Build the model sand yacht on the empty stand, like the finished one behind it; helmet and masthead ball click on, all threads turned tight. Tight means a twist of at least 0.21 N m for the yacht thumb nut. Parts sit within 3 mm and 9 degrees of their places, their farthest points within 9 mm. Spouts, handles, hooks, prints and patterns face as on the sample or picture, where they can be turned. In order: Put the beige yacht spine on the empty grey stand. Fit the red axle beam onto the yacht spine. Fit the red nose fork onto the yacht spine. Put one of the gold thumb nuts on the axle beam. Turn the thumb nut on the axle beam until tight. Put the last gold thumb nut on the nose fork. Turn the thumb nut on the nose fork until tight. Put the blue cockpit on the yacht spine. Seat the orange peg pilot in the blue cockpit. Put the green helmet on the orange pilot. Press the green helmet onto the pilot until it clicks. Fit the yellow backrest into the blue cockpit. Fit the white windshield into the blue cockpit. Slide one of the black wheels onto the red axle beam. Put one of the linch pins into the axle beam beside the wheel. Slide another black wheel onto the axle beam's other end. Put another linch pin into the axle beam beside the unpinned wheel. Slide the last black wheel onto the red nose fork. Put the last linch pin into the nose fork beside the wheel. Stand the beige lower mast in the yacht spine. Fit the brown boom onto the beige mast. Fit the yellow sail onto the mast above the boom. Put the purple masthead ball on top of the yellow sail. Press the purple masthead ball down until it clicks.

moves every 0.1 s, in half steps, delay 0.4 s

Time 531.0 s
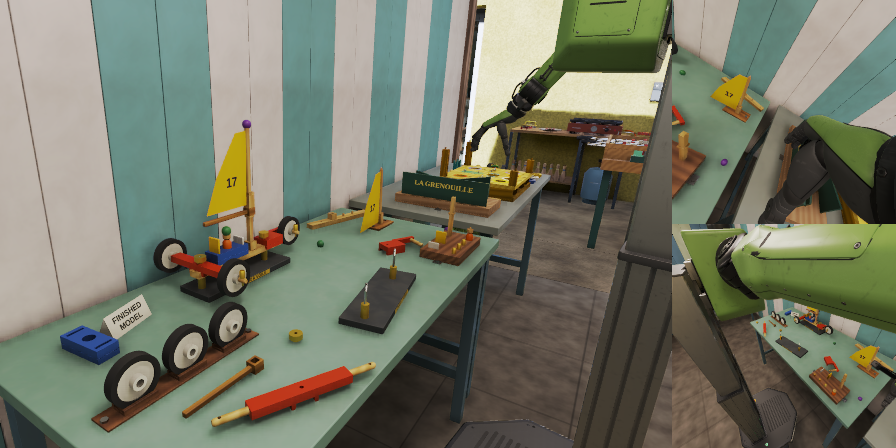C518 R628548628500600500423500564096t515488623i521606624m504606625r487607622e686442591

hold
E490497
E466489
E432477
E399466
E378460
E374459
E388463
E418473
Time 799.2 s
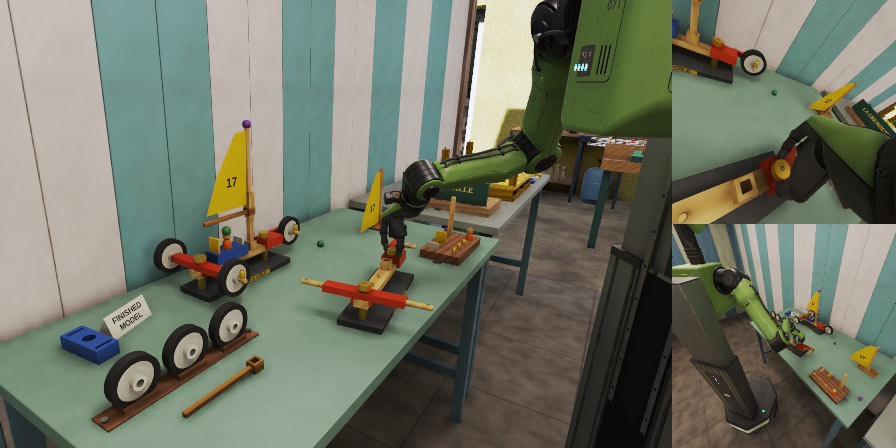C518 R536596512503600498469502595014t506528624i525570625m506543571r490541562e613531509

Ri494489496
Rt515510498i494488496
Rt515512497i493488495
Rt516512495i492488494
Rt516514494
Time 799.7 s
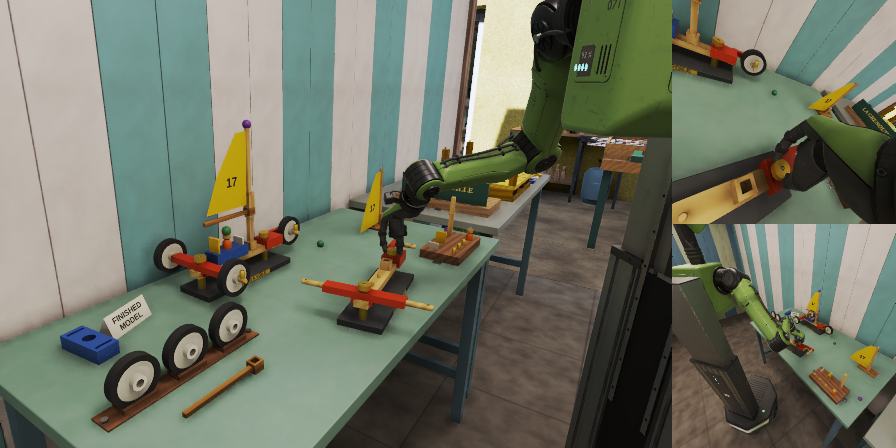C518 R536596512503600498469502595000t502537624i529560625m506543571r490541562e613531509

Rt516515494i494486494
Rt516517494i495485495
hold
Rt511517494
Rt510510497i499491497
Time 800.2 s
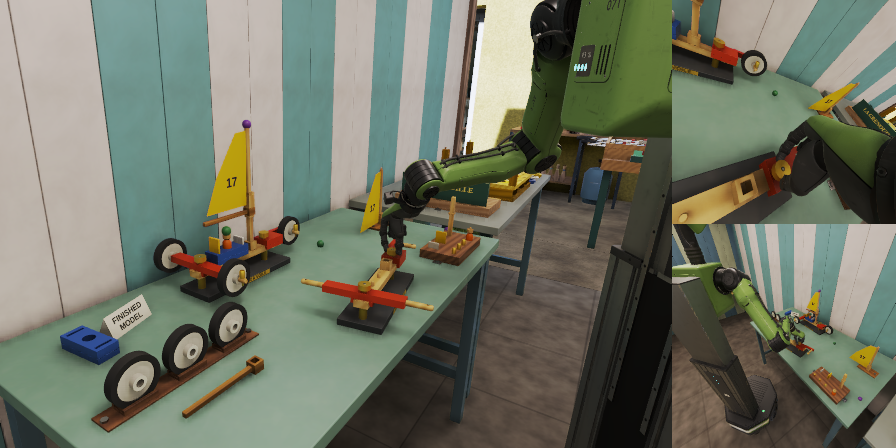C518 R535596512502600498468502595005t505534624i523564625m506543571r490541562e613531509

Rt510499500i498502500
Rt510494500i497507500
hold
Rt503497500i499503500
Ri500501500
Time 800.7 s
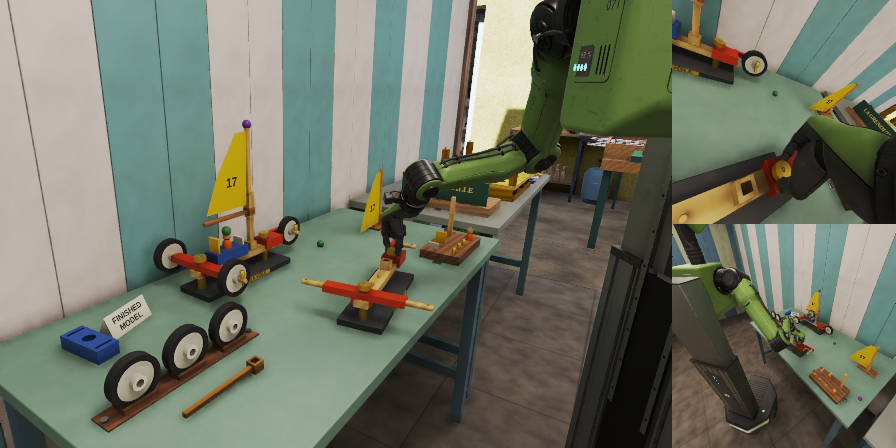C518 R535596512502600498468502595008t507531623i517565625m506543571r490541562e613531509

Rt499500500i501500500
Ri500499500
Rt499499500i500498500m500500502r500499502
Rt499498501r500499504
Rt499497501i500500501m500500502
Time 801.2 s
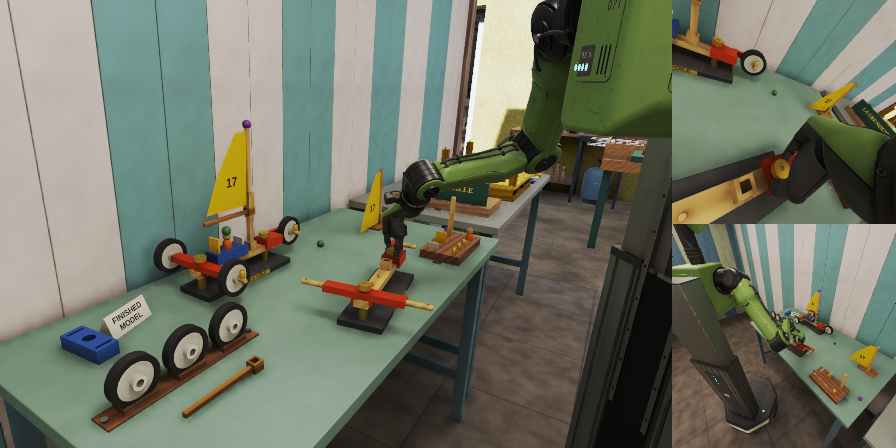C518 R536596512503600498469502595018t517525624i514572625m506543571r490541562e613531509

R501502502501498502500i500501500m500500502
R501504504499494504500
R501502504499492504500
R501500502501490502500
R500500500500492500500
hold
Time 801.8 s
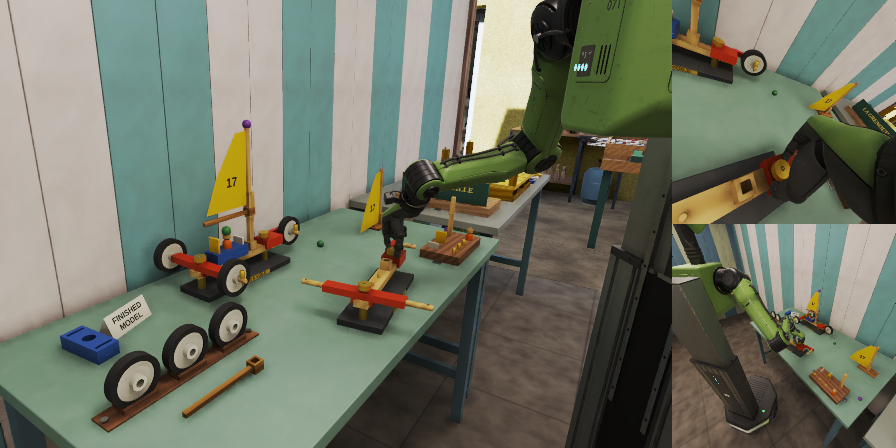C518 R535596512502600498468502595020t515523624i515572626m506543572r490540566e613531509

hold
Rt500502500i500499500
Rt500504499i500497500
R499498498t500502500i500500501
Rt500504499i500497499
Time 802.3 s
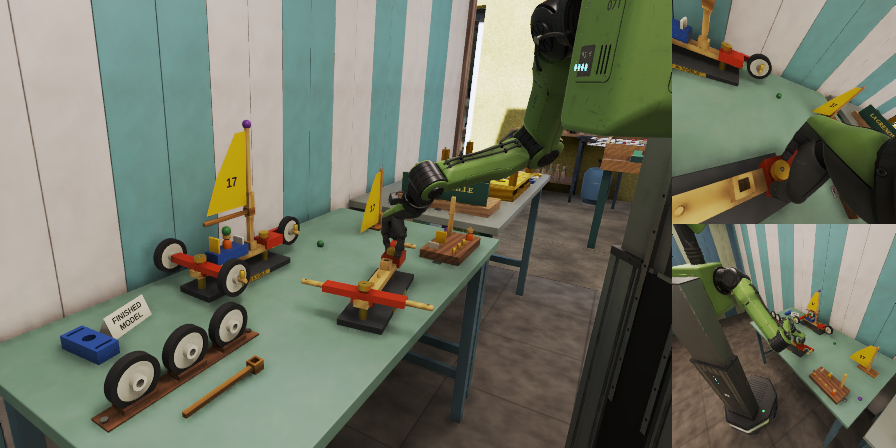C518 R536596512501600498462502592019t515523625i515572625m506543574r490540566e614529511

Rt500512497i501488497m500500498r500500497
Rt499500500i500498500m500500501r500500499
Rt500501500i500499500m500500501
Rt501510498i501491498m500501499r500500499
Rt502519494i503481494m500500497r500500497
Rt502521493i503480493m500500497
Rt502522493i503479493m500500497r500500497
Rm500500497r500500497
Rm500500497
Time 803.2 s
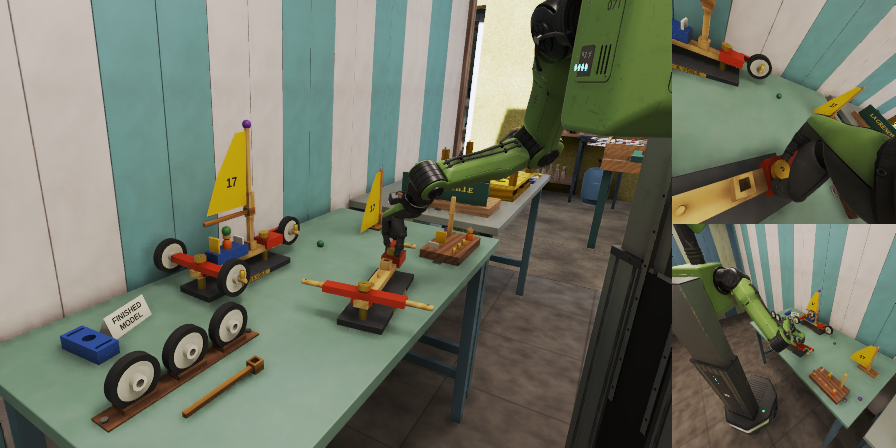C518 R536596512501600498462502592013t515528624i515567625m506543573r490540565e614529511

Rt502518495i502484496m500500497r500501497
Rt501511497i501491498m500500497
Rt501509498i501493498m500500497r500501497
Rt501508498i501493498
Rt501504499i501496499m500501500r500501500
